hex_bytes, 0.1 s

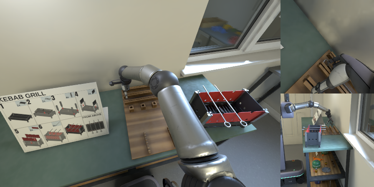R -97 560 496, 9 93 -37, -21 38 90, 54, tips 12 -6 104, 13 84 105, 6 36 62, -8 34 55. Base. Head -18 48. Camera 620, 0 74 67, 100 0 0

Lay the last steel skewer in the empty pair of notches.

7F980F83A800800800554800800800800800800800800800800800800800800800800800
